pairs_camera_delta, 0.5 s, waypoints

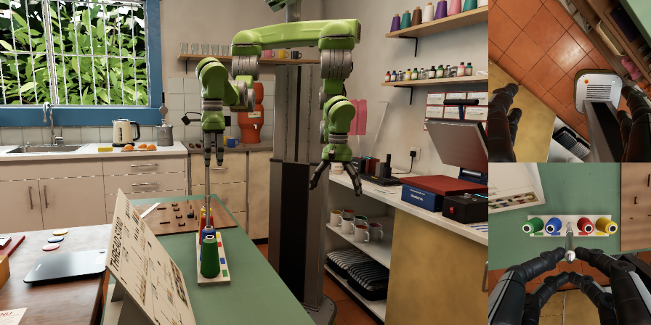R -92 -4 978, 0 98 19, -18 -18 97, 9, tips 19 -12 146, 18 13 146, -18 4 146, -18 -7 146. L 299 84 1073, -1 98 18, -88 -9 47, 126, tips 18 74 147, 18 -74 147, -18 -74 147, -18 74 147. Base. Camera 484, 1 -98 -18

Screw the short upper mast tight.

R: position x=-5 y=+3 z=-16 rotation rx=-0.1 ry=+55.5 rz=+10.4 grip=-9 thumb thumb_x=+0 thumb_y=+9 thumb_z=-4 index index_x=+0 index_y=-13 index_z=-5 middle middle_x=+0 middle_y=-12 middle_z=-6 ring ring_x=+0 ring_y=+12 ring_z=-5 | L: position x=+0 y=+0 z=+0 | base forward=+0 left=+0 turn_left=+0.0
